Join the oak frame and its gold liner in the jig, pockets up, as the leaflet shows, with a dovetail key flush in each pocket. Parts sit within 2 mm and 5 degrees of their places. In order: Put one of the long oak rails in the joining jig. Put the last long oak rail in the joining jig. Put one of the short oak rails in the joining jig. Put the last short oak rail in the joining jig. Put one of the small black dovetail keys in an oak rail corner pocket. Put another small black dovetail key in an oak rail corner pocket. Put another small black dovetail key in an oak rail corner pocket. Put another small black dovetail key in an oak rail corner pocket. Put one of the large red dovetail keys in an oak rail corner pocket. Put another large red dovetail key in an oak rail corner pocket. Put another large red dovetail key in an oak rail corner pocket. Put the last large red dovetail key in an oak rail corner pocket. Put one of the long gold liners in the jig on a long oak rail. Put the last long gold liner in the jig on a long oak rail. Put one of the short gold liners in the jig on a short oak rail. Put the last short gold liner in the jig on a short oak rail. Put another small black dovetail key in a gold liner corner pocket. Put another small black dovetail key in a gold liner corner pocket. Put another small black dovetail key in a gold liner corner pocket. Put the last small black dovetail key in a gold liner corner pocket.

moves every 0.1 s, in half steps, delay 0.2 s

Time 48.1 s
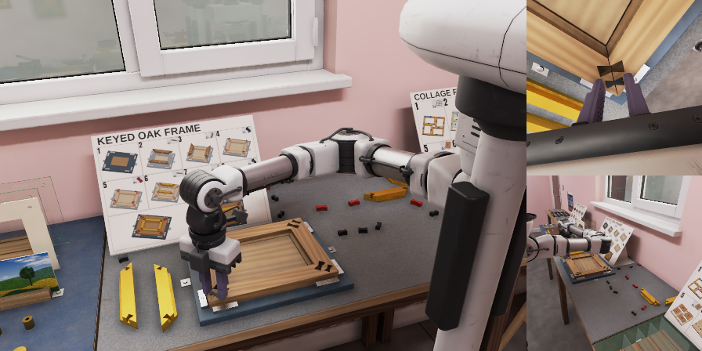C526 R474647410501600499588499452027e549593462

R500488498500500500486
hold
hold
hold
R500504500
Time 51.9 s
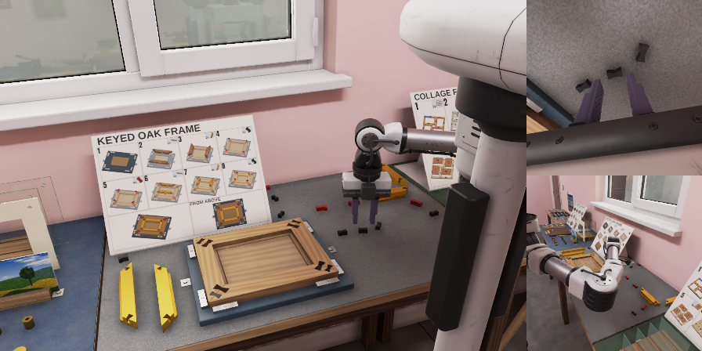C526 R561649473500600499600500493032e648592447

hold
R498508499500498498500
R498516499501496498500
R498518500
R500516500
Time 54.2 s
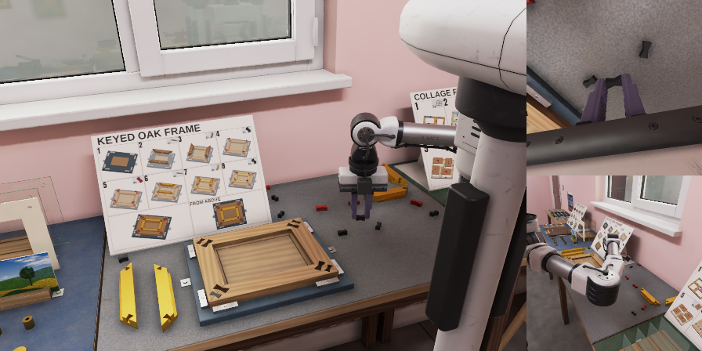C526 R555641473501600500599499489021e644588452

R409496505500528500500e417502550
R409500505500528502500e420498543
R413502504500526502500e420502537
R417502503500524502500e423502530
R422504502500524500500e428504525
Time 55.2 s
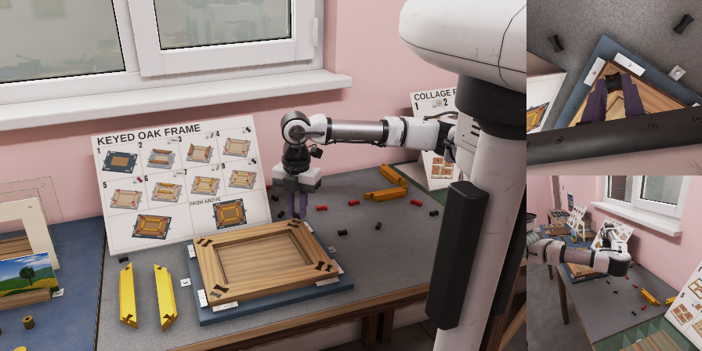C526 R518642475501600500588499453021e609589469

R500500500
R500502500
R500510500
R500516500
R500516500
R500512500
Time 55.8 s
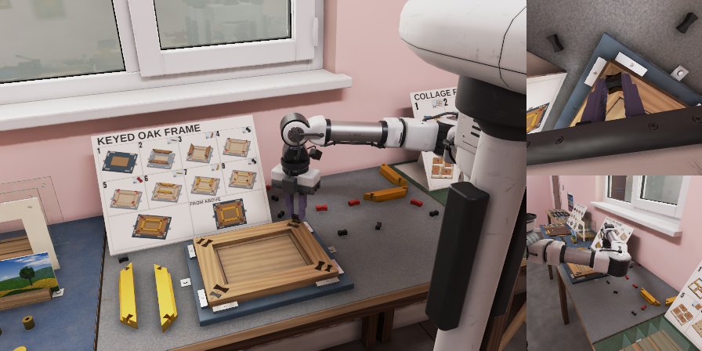C526 R518644475501600499588499453021e609590469

R500510498
R500510500
R500506500
R500502500500502500500
hold
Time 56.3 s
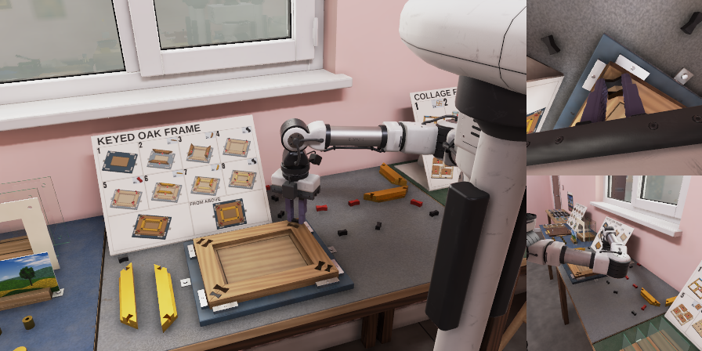C526 R518646475501600499588499453021e609591468

hold
R500500500500500500510
R500500500500500500506
hold
hold
hold
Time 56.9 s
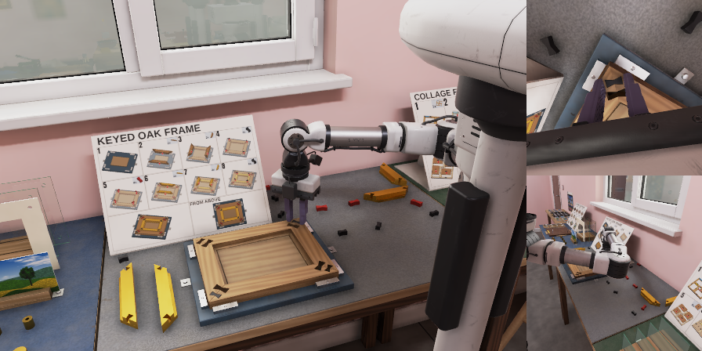C526 R518646475501600499588499452031e609591468

hold
R500498500
R500494500
R500488500500500500486
hold
hold
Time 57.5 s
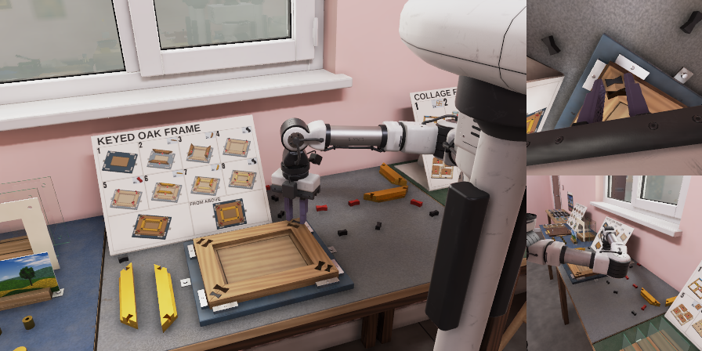C526 R518645475501600499588499452013e609591468

hold
R500502500
R500506500
R500510500
R500512500
R500510500
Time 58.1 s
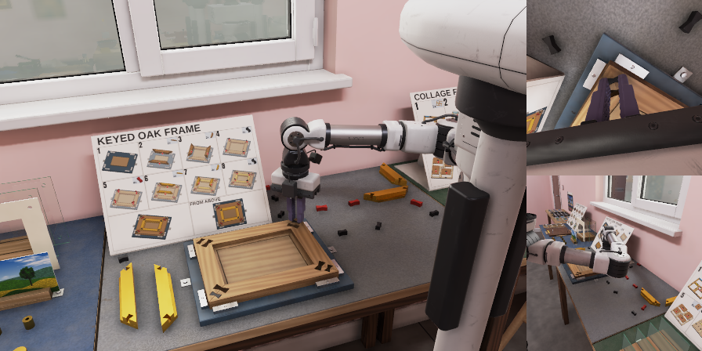C526 R518646475501600499588499452013e609591468

R500506500
hold
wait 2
R499492504
R498480511499504502519
R491470531492512508500
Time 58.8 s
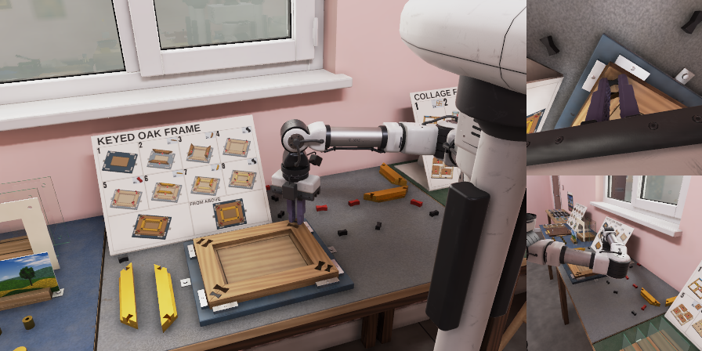C526 R518646475501600499588499452013e609591468

R487472550486518511500
R482482564485522514500
R480494566483524514500
R479498570483526514500
R480498572483528516500
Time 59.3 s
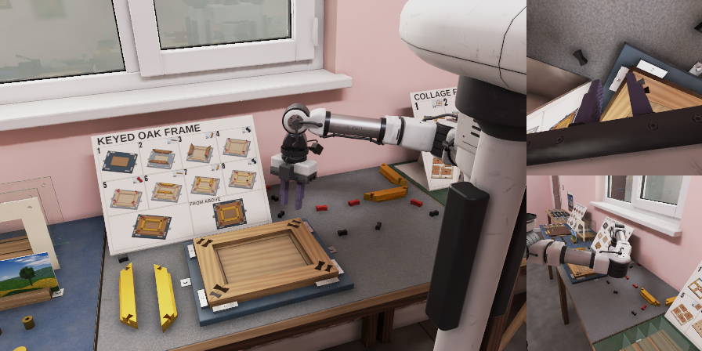C526 R515641488490599488578501438032e608592469

R479500570483526516500
R480506566485524516500
R481518560487522513500
R484530555488520511500
R484534555
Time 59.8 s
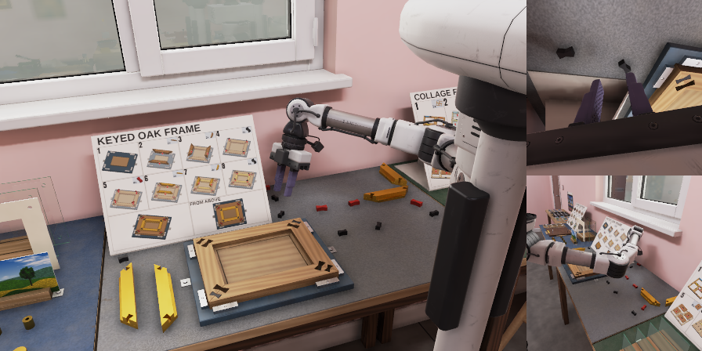C526 R509643506473594477562499421032e601596469

R484532555
R486518544
R489506533
R494500520
hold
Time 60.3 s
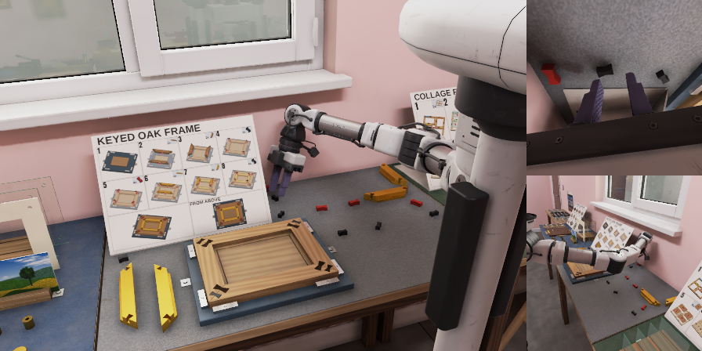C526 R506649519470592476558498419032e590596470

R500500502500502502500
hold
R500502500500500500500
R500510498
R500518500
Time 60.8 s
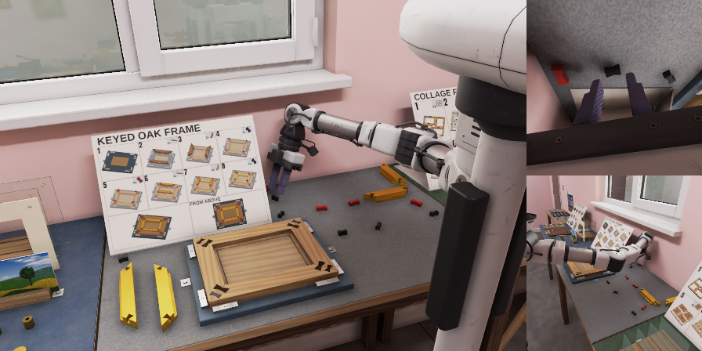C526 R506649520469592476558499418032e589596470

R500522500500502502500
R500520500
R500512500
hold
hold
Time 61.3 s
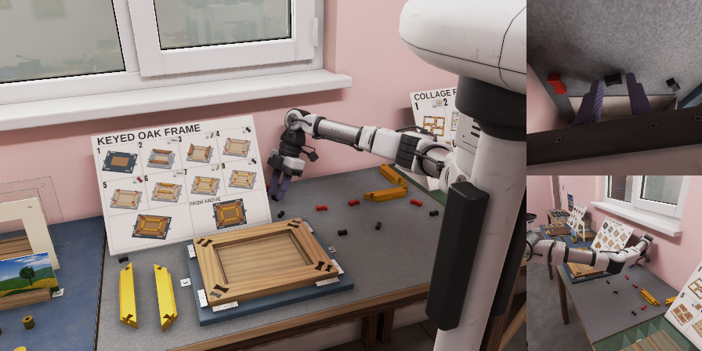C526 R506654520468592477557499418032e589598470

R500500500500500500468
hold
hold
hold
hold
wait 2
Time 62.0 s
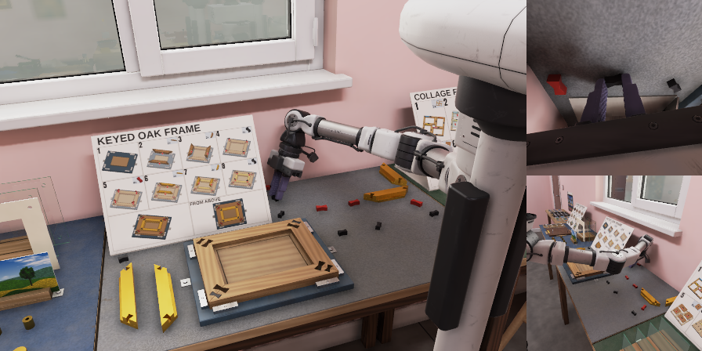C526 R505654520468592477557499418021e589598470

hold
R504496491
R507490478e524512497
R511486460
R515480451500498498500
R513460458500496498500
R507440470500492500500
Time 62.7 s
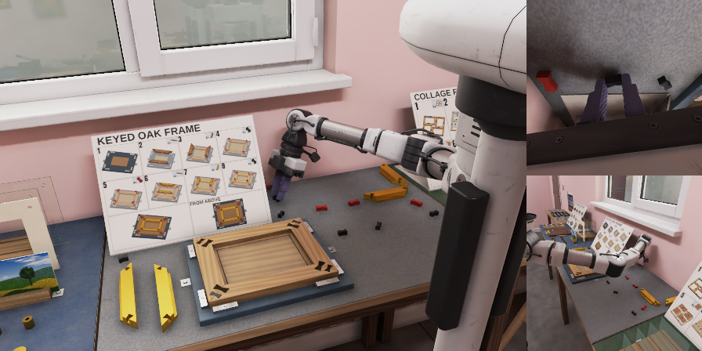C526 R507651514468592477557499418021e597600469

R508448465500480500500
R514472454498470499500
R514490447498464500500
R514496445498462500500
R516500445500462500500
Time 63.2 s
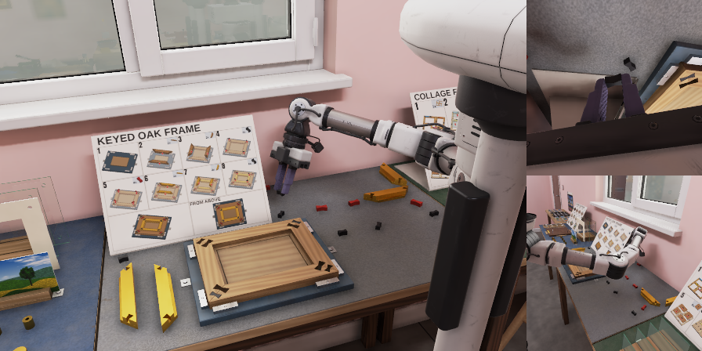C526 R510641503473592472570499429021e602597469

R518500445500462498500
R516500445498462499500
R516500445498462500500
R516500445500462500500
R516500445500462500500e510492500
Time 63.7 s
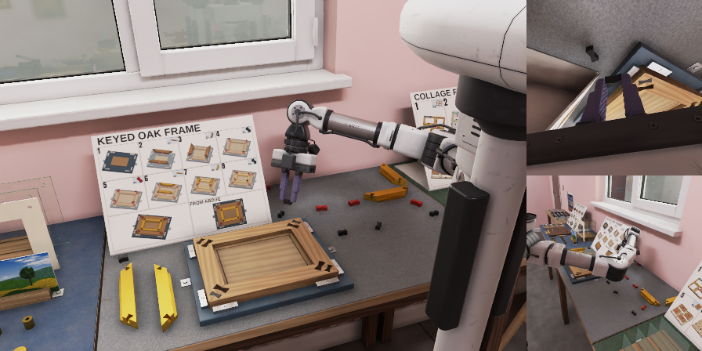C526 R514640488484592464591499458021e605598468

R516500445500462498500e509480502
R516500445500462498500e509480502
R516498445498462500500e507468504
R516500447498462500500e507466504
R516500447500462500500
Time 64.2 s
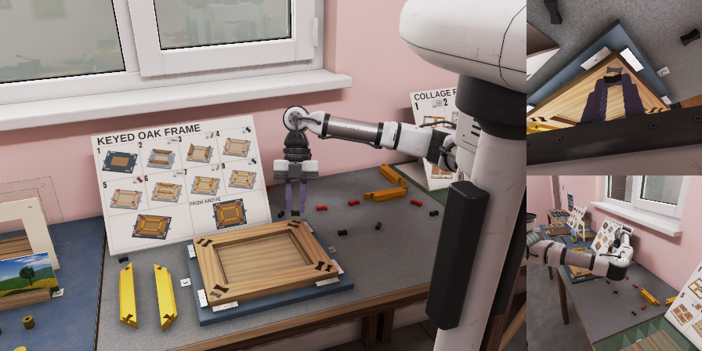C526 R519640473498592461600499492021e607593469

R516500445500462500500e497480503
R516498447500462500500e499466504
R517498449498462499500e497470505
R516500447498462499500e495488503
R516500447500462500500e488480503
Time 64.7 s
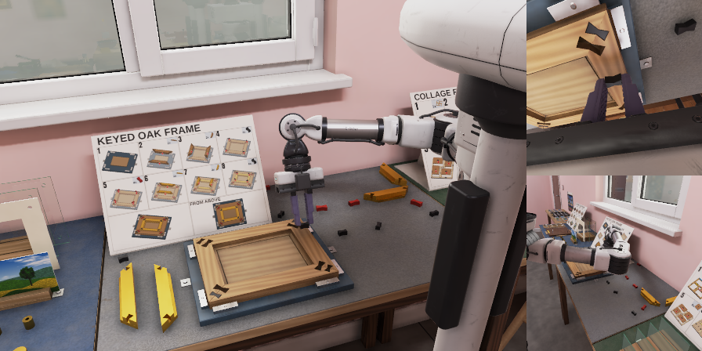C526 R523640458511592462596499528021e607586470

R516500447500462500500e491462504
R517498449500462500500
R517500449498462500500
R515498449498462500500
R515500449500462498500e479482505
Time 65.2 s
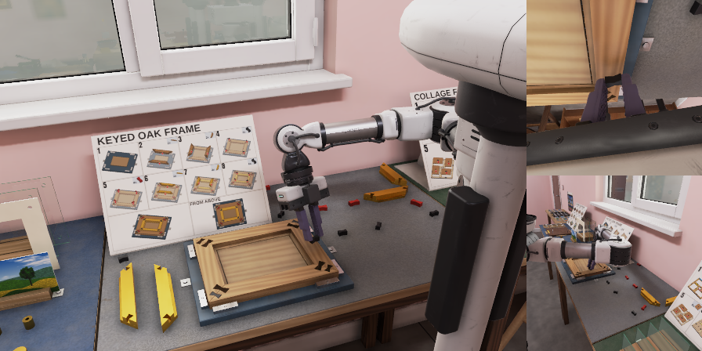C526 R528640444524592468580500560021e605580470

R513500452500464498500e474462504
R512502454500466500500e476470503
R513504458500470500500
R509506469500478500500
R506510480498486500500
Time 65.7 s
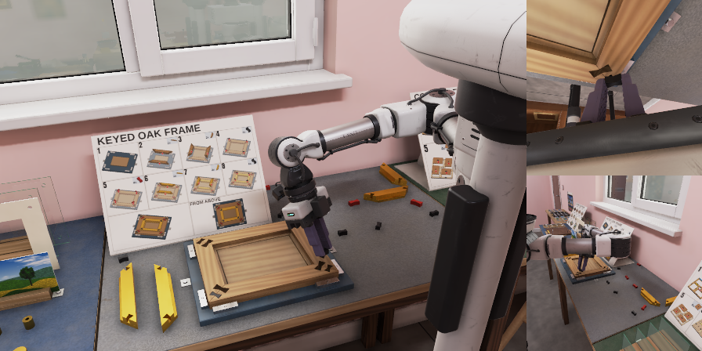C526 R532640431533592478556500583021e598575471

R502506491498492500500
hold
hold
hold
R500506500
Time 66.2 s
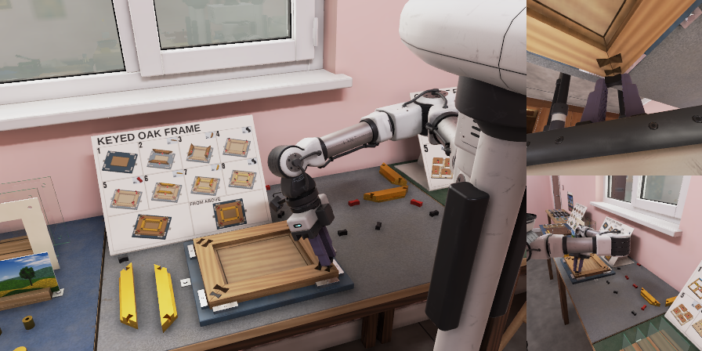C526 R533641428535592481547501588021e597575472

R500514500
R500516500
R500512500
R500510500
R500508500
hold
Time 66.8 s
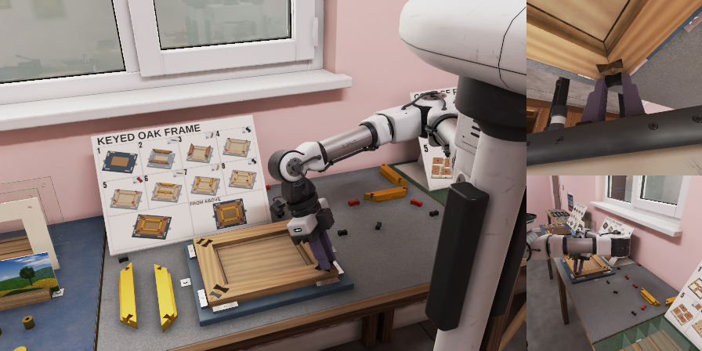C526 R533644427535591480547500588021e597577472

hold
hold
R500500500502500500510
R500500500502500500506
hold
hold
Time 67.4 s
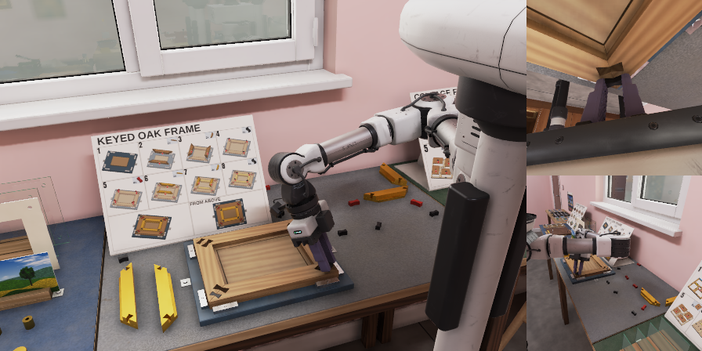C526 R533645428535592481547500588021e596577472

hold
hold
hold
hold
R503496497
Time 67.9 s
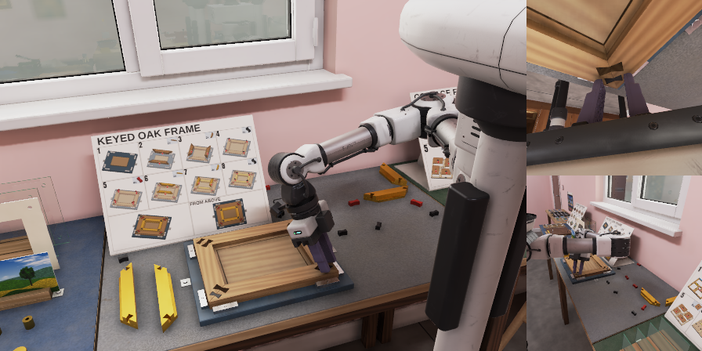C526 R533645427535592481547500588027e596577472

R511488493
R513486493500500500486
hold
hold
hold
hold
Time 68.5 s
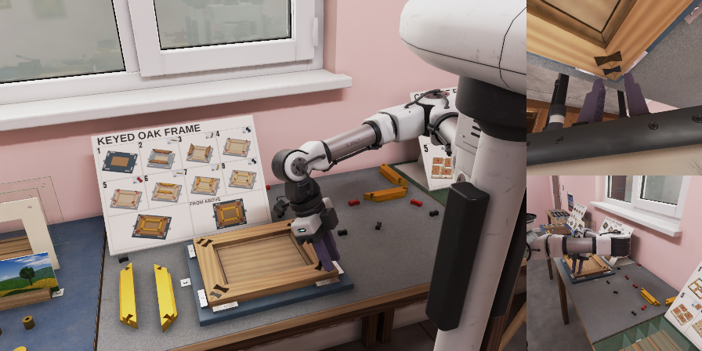C526 R535643426535592481547500588022e598576471

hold
R500504500
R500512500
R500516500
R500514500
R500508500
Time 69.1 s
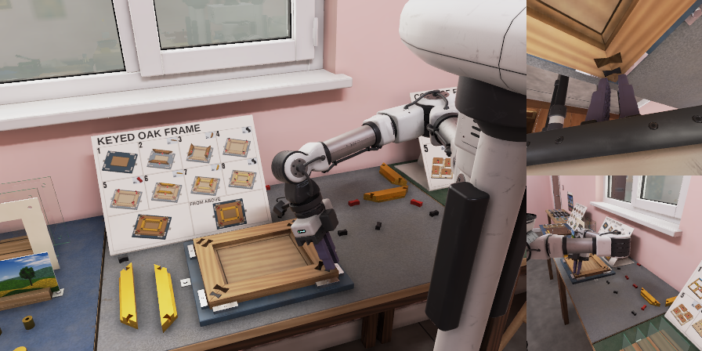C526 R535645426535592481547500588013e598577471

hold
hold
R497492507500500502500
R494478520501500506519
R483474549508500515500
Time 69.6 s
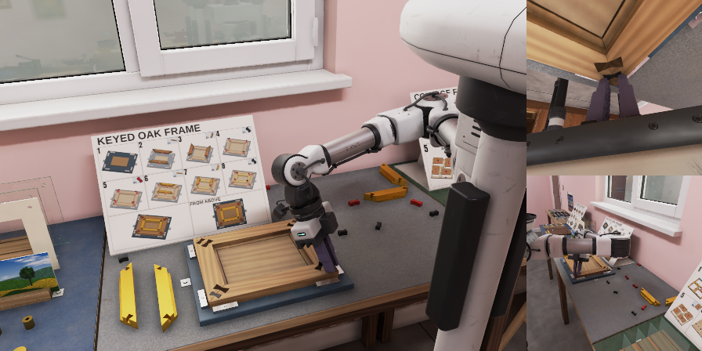C526 R535645426535592481547500588013e598577471

R471478577512498524500
R465486596515498527500
R462496603515498531500
R461500608516498533500e543514490
R460500612518498533500e539524491
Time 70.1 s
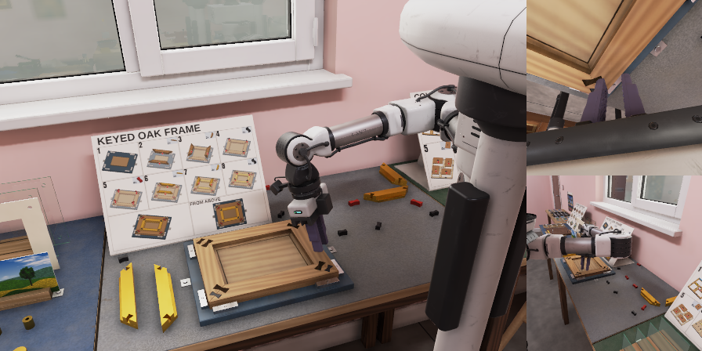C526 R528640445518598490547501589032e608573470

R459500614518496533500e537524491
R456500613518496535500e531522493
R458502612518498535500
R460504610516498533500
R462514601515498531500
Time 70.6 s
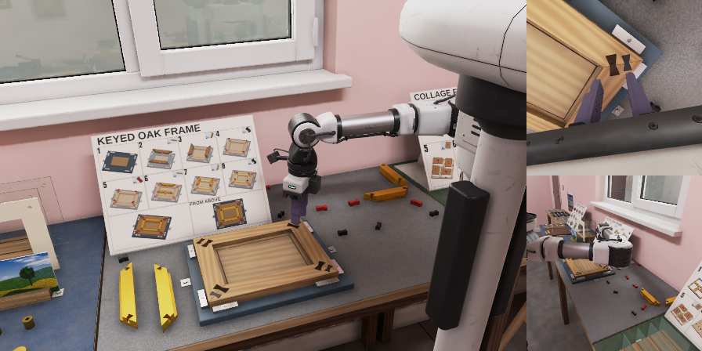C526 R517641474488599505544501590032e616580467

R467528588515498527500
R478536556510498518500
R489536525504500509500
R496522507
hold
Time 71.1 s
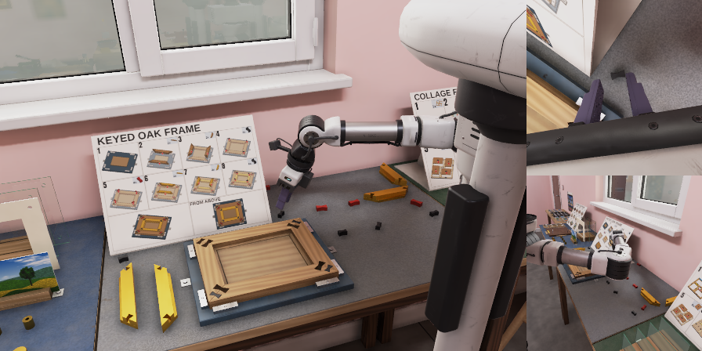C526 R509647496466593515542501591032e618589466

hold
hold
R498510499502500501500
R498520499
R500524500
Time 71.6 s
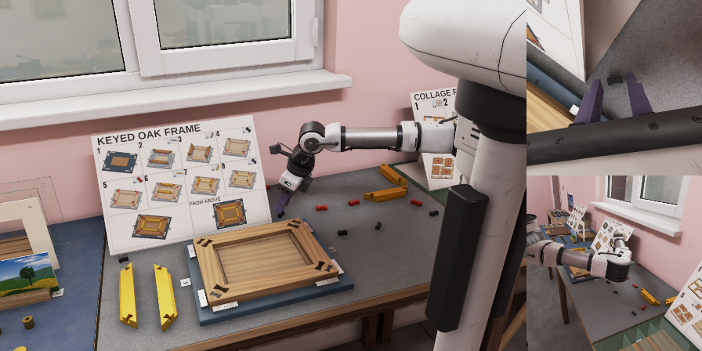C526 R509649496465592516543500590032e618590466

R500520500
R500512500
hold
hold
R500500500500500500468
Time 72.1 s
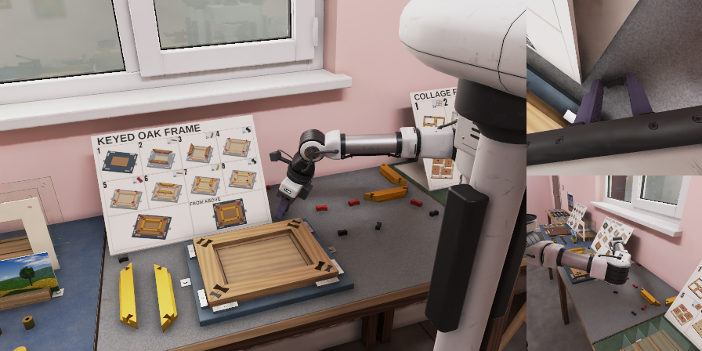C526 R509653496465592516543500590032e618592465

hold
hold
hold
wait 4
R500486500
R500470498
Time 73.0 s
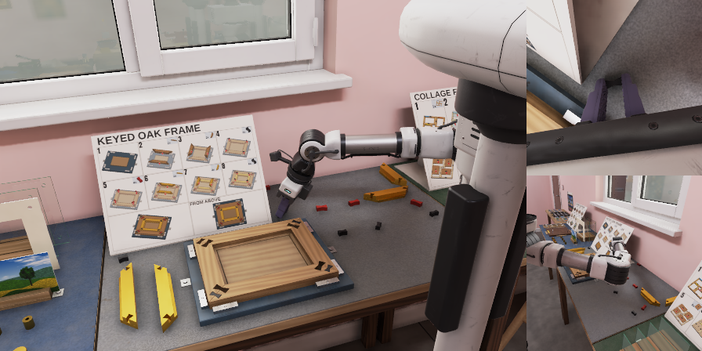C526 R509653496465592516543500590021e618592465

R497450495
R491440486
R478452466
R463472445
R448490436500502500500
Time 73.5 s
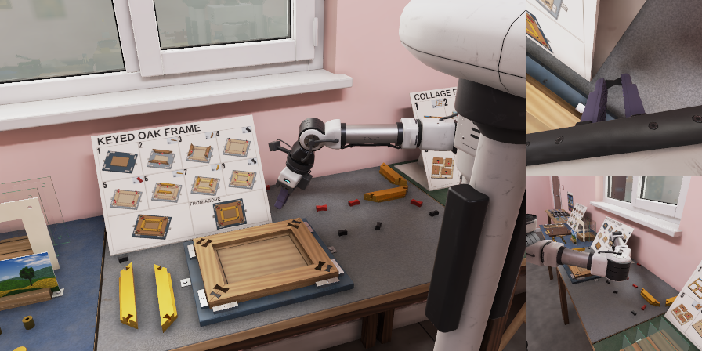C526 R507642494465592517543500590021e617586467

R439498432
R429502432500502500500
R422500438
R417500441500502500500
R416500446498504500500e409506507
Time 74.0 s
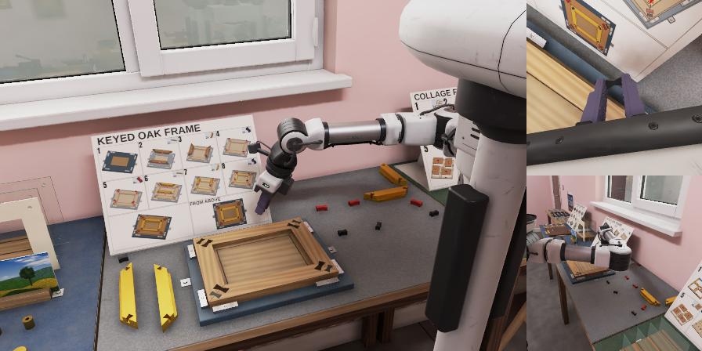C526 R492640477465592517544500590021e601584471

R414500450500504502500e408510501
R417500452500502502500e409504497
R422502455500502502500
R431504459
R448506469500502500500
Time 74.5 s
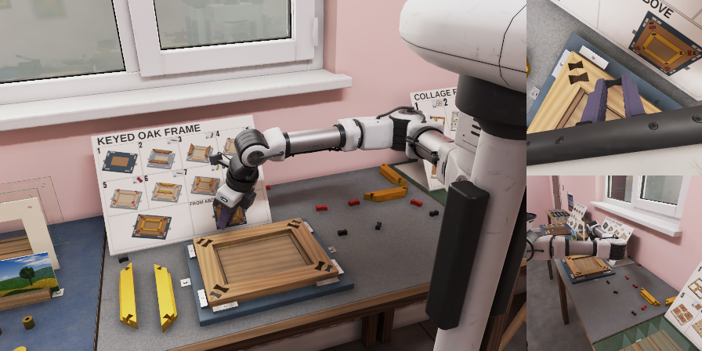C526 R469641463466592518547500588021e577585471

R469508481
R486506491
hold
hold
hold
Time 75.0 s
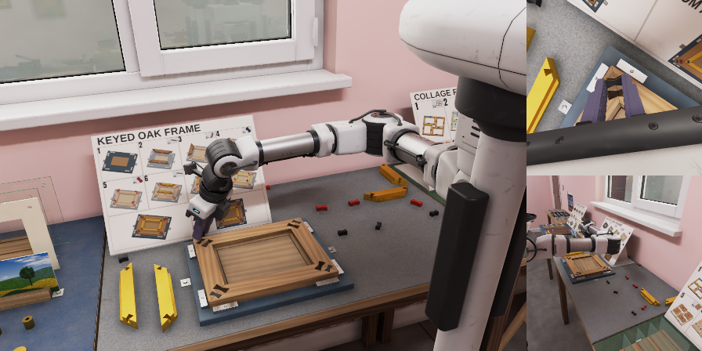C526 R459642457466592518548500588021e568586470

R500506500
R500512500
R500514500
R500512500
R500510500
R500508500
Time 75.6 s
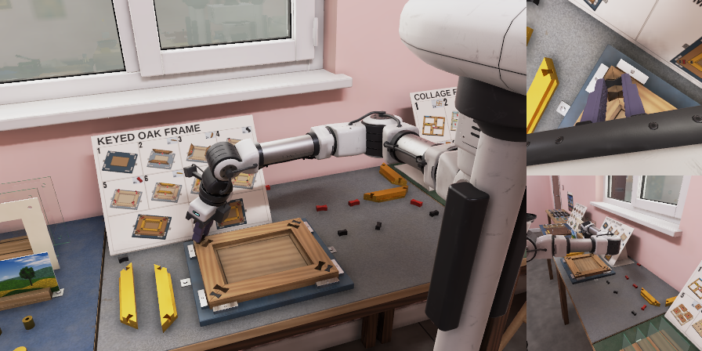C526 R459644457466592518548500588021e568587470

hold
hold
hold
R500500500500500500510
R500500500500500500506
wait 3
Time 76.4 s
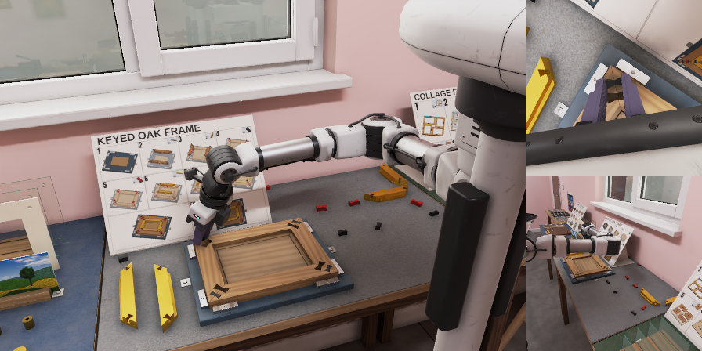C526 R459646457466592518548500588021e568588469

hold
R496496501
R489486505
R487484507500500500486
hold
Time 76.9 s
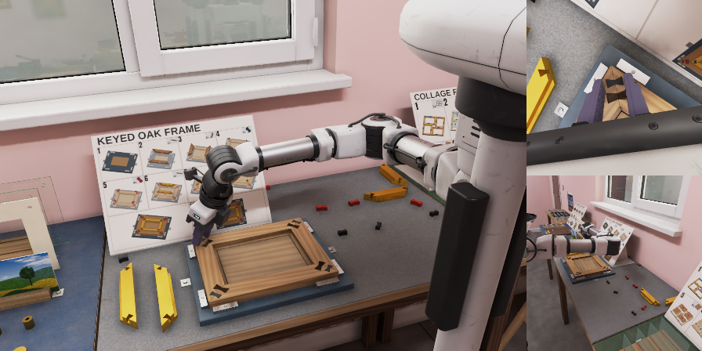C526 R459645457466592518548500588027e567587469

hold
hold
R500504500
R500512500
R500518500
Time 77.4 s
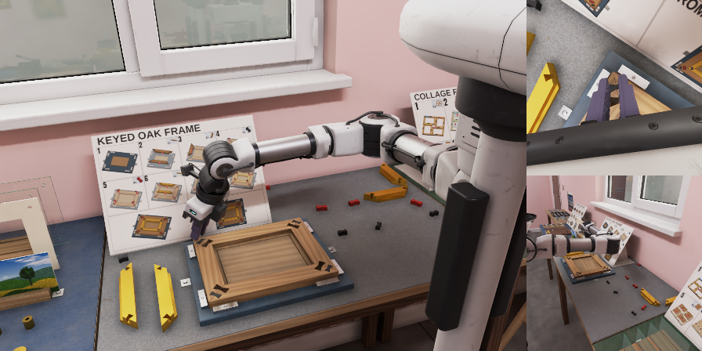C526 R458644458466592518548500588013e566586469

R500516500
R500510500
hold
hold
R505492503500502500500
R516480509498506499527
